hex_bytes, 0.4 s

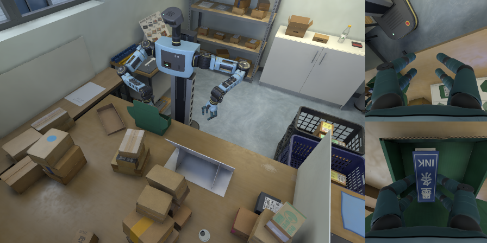R -224 1075 1110, 0 100 0, 91 0 -42, 34, tips 19 -25 130, 19 25 131, -19 25 131, -19 -25 131. L 214 1027 1064, -16 98 7, 60 16 -78, 39, tips 18 27 131, 19 -28 131, -19 -28 131, -19 28 131. Base. Camera 1186, 2 72 70, 100 -3 0

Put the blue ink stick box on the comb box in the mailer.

80B800AF9800800800D3B8007D680F80083A81280082A8128007C781E800800800800800800A5F800800800800800800800800800800800800800800800
